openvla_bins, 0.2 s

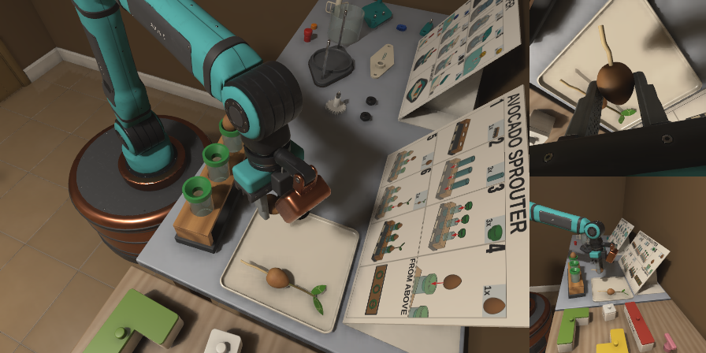R 16 53 589, 9 68 72, 79 -49 37, 34. Camera 1474, 1 -60 -80

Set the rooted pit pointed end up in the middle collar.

117 111 120 92 145 97 0
